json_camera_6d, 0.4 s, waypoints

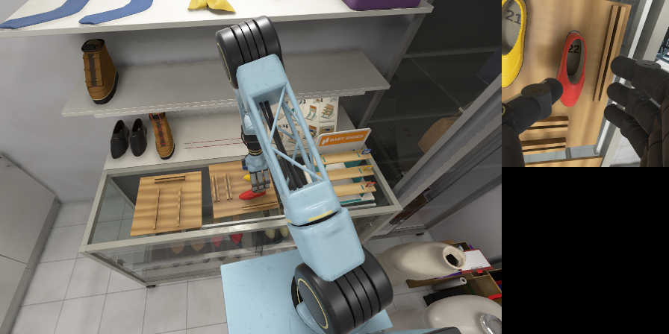R 31 71 1113, 6 76 64, 27 61 -75, 48, tips 0 -37 176, 30 34 178, 0 34 178, -30 34 178. Base. Head -12 53. Camera 1961, 0 -60 -80
{"arm": {"position": [0.031, 0.071, 1.113], "rotation": [0.961, -0.221, 0.168, 0.270, 0.607, -0.747], "gripper": 0.048, "thumb": [0.000, -0.037, 0.176], "index": [0.030, 0.034, 0.178], "middle": [0.000, 0.034, 0.178], "ring": [-0.030, 0.034, 0.178]}, "base": [0.000, 0.000, 0.000], "head": [-0.205, 0.930]}

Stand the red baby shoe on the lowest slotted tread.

{"arm": {"position": [0.030, 0.121, 1.178], "rotation": [0.954, -0.237, 0.182, 0.291, 0.600, -0.745], "gripper": 0.048, "thumb": [0.000, -0.037, 0.176], "index": [0.030, 0.035, 0.178], "middle": [0.000, 0.034, 0.178], "ring": [-0.030, 0.035, 0.178]}, "base": [0.000, 0.000, 0.000], "head": [-0.205, 0.930]}
